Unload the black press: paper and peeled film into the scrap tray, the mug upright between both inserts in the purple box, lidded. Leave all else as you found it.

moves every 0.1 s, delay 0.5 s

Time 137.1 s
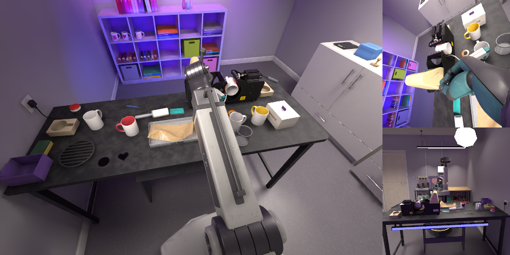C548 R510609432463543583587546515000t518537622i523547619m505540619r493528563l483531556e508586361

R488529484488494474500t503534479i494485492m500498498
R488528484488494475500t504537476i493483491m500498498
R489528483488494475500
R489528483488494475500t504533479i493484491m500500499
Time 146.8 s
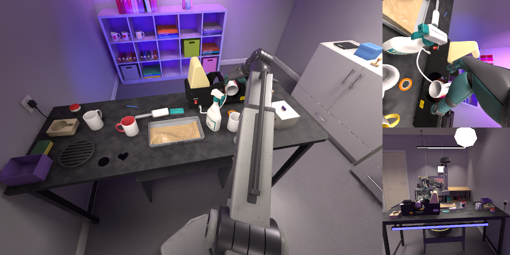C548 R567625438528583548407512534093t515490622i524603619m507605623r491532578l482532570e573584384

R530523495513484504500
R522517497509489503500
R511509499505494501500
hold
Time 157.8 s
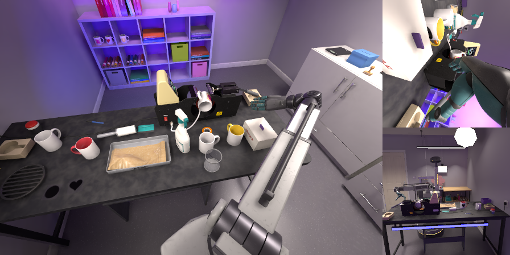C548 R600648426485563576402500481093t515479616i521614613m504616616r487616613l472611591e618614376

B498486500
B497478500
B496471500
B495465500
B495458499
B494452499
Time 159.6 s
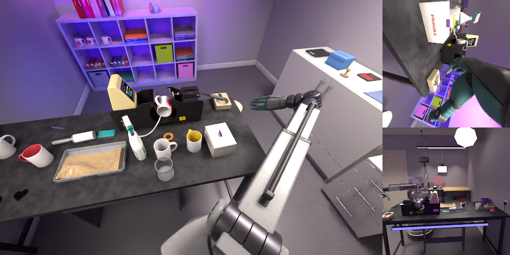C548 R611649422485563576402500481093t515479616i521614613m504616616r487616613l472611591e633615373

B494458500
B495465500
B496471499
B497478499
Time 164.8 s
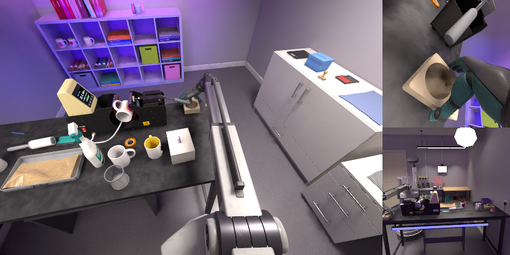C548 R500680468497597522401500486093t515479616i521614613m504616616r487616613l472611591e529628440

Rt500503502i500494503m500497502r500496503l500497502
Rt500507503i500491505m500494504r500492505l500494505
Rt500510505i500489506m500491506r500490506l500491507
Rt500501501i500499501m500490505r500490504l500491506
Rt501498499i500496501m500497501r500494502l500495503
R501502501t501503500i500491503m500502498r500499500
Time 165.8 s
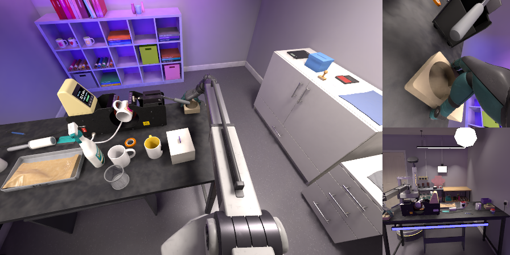C548 R500681468497597522401500486093t514481618i521612616m504605622r487606619l472601598e529629440

Rt501506501r500499500
Rt501505501r500497501
hold
R499497502
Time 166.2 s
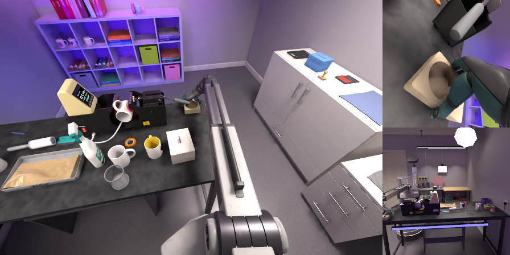C548 R500681468497597522401500486093t514485619i521608617m504609620r488606619l472601599e529629440

R499489505
R496482510502503499500
R493478515504508498500t498505501
R487471519507515498500
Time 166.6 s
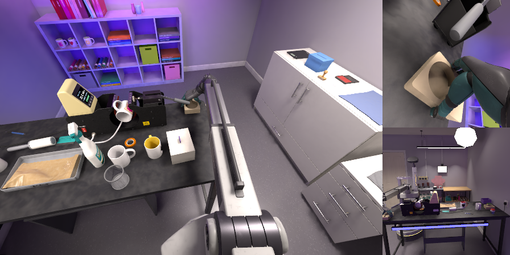C548 R500681468497597522401500486093t515486619i521609617m504607621r488605619l472600599e529629440

R481460522509521498500
R478449518509523499500
R476443508509523501500
R477441498508523504500
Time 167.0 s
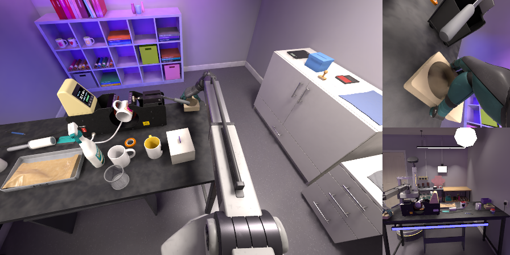C548 R499675472500597525400502491093t516486619i521609617m504607621r488605619l472600599e527623441

R479440489507522506500
R480441483507520506500
R482442478508519507500
R483444474508517508500
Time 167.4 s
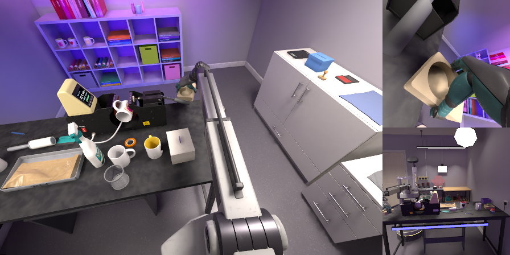C548 R490655480511593534403502523093t515486619i522609617m504607621r487605619l472600600e516607434

R484445471508516509500
R485446470508516510500t498505501r501498501
R486446469509515511500
R488447468509513511500
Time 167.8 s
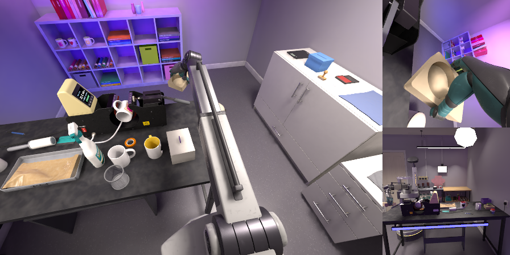C548 R482630474514591540415490551093t515486619i522609617m504607621r487605619l472600600e505589418

R489449468509512512500
R490456472508510511500
R492466479507507509500
R496479488505505506500
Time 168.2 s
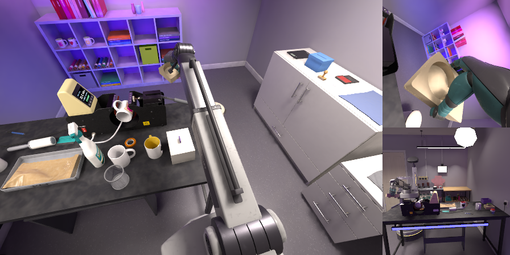C548 R475606461511587548432471567093t515486619i522609617m504607621r488606619l472600600e498576397

R498491496
R500498500
hold
hold
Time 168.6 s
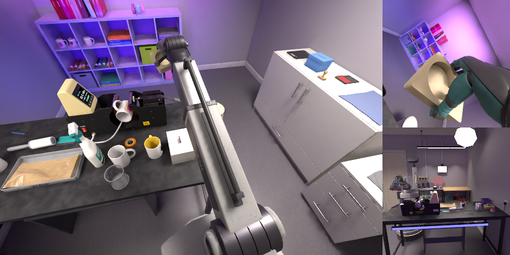C548 R470586449505582557448453572093t515485619i522609617m504607621r488606619l472600600e493567380

hold
hold
hold
hold
hold
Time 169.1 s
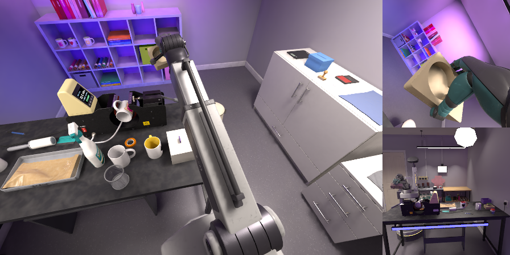C548 R470584448505581559451451572093t515485619i522609617m504607621r488606619l472600600e493566378

B500504500
Rt499504501r499497501 B501509500
R499500501 B502514500
B502518500
B503523500
B504528500
B504532500
B504536500
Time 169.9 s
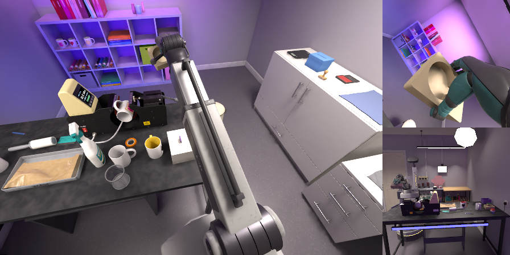C548 R468584447504581559451451572093t515485619i522609617m504607621r488605620l472600600e490566378

R500500500 B505541500
B505545500
B506549500
B507552499
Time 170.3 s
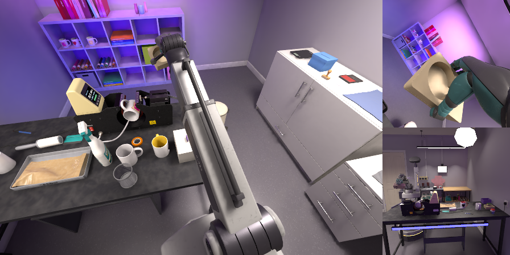C548 R465586445504581559451451572093t515485619i521608617m504607621r487605620l472600600e486568375

B507555499
B507559500
B507562500
B508565500
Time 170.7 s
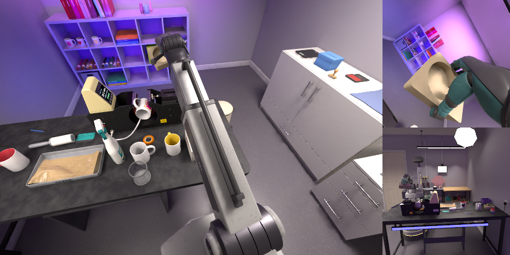C548 R461586446505581559452451572093t515485619i521608617m504607621r487605620l472600600e480567375

B508567500
B508569500
B508571500
Rr501497501 B509573500
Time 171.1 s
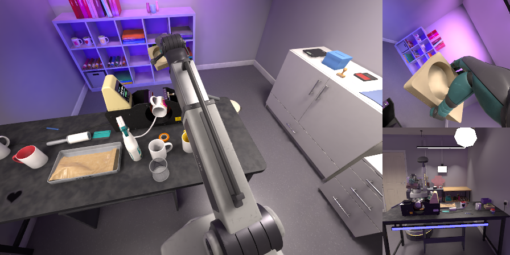C548 R459583447504581559451451572093t515485619i521608617m504607621r487605620l472600600e478564377

B509573499
B509575499
B509576500
B509576500
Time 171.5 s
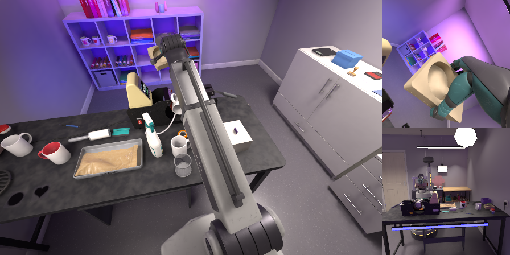C548 R460583444504581559450451571093t515485619i521608617m504607621r487605620l472600600e479565374

B509575500
B509575500
B509575500
B509575500
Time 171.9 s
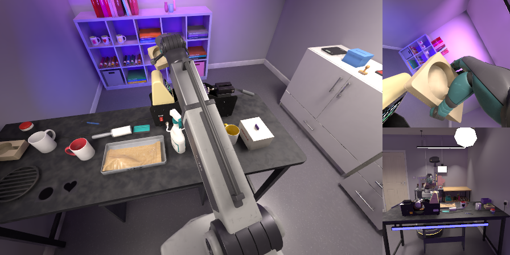C548 R462584446505581559452451572093t515485619i522608617m504607621r488605620l472600600e480566376

B509574499
B509572499
B509570500
B508567500
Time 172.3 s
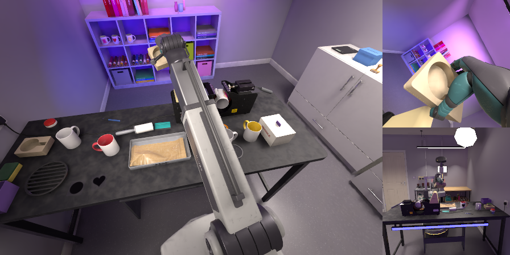C548 R462582445504581559451451572093t515485619i522608617m504607621r488605620l472600600e481564375

B508566500
B508563500
B507560500
B507557500
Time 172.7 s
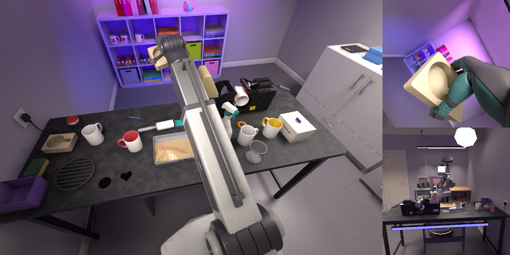C549 R459586445504581559450451571093t515485619i522608617m504607621r488605620l472600600e479568375

B507554500
B506550500
B505546499
B505543499
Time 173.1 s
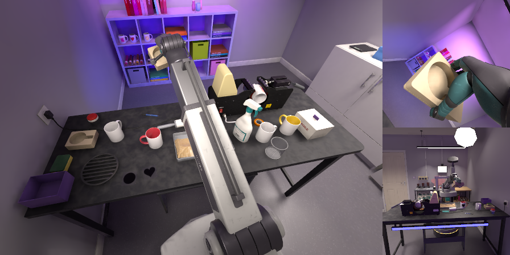C548 R463585447505581559452451572093t515485619i522608617m504607621r488605620l472600600e483567376

B505539500
B504534500
B503530500
R502500501 B503526500
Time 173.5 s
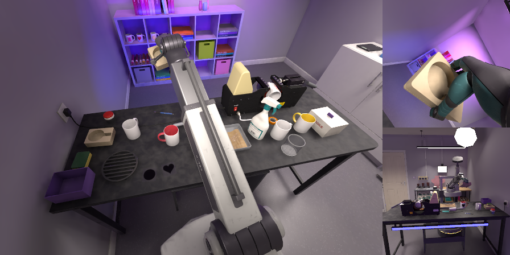C548 R464587445504581559451451572093t515485619i522608617m504607621r488605620l472600600e485568375

B503521500
B502516500
B501511500
B501506500
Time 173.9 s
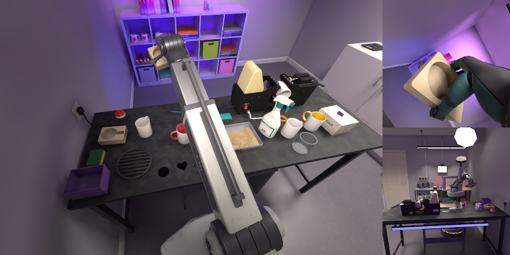C548 R466586443505581559451451572093t515485619i522608617m504607621r488605620l472600600e488567373

hold
hold
hold
hold
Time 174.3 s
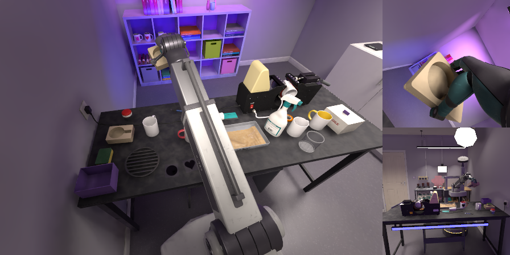C548 R470585447505581559451451572093t515485619i522608617m504607621r488605620l472600600e493567377

hold
hold
R496512504496502501500
R490526506492504501500
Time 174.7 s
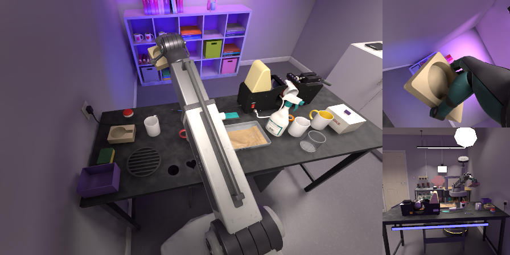C548 R467584447504581559451451571093t515485619i522608617m504607621r488605620l472600600e490566377

R484540509489507501500
R481549511487509501500
R479553511487511502500
R479554510487512502500
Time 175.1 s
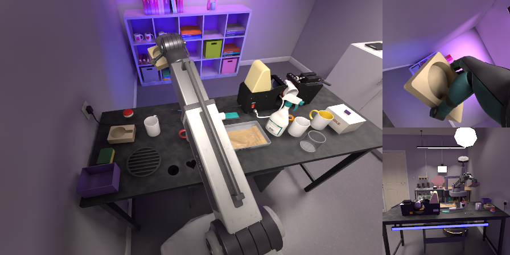C548 R466586447504582557451452573093t515485619i522608617m504607621r488605620l472600600e489567378

R479555510487513501500
R479555509488513501500
R478555508489514500500
R479555507490514500500
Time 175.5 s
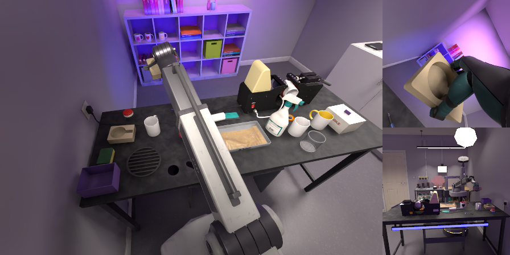C548 R458606450509591541463465586093t515485619i522608617m504607621r488605620l472600600e478577385

R480555506490514499500
R480556504491514499500
R482555501492515498500
R485553498493514498500
